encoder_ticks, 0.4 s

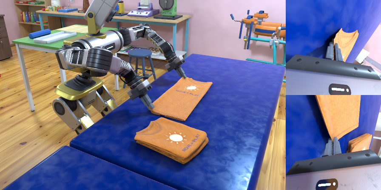R joints 105 24 -120 133 -134 78 28, 395 -71 28, 62 2 -79, 79 2 62, 4. L joints 104 100 -119 135 48 -53 -39, 387 365 28, 62 1 -79, 79 2 62, 4. Torso joints 230. Base. Camera 922 -1038 615, -46 78 -43, 87 50 -1
3237,2317,685,3559,527,2940,2371,4,3229,3180,689,3585,2597,1449,1600,4,230,0,0,2048

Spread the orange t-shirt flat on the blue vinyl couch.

3235,2316,684,3561,523,2942,2375,5,3227,3184,690,3588,2596,1450,1598,5,230,0,0,2048
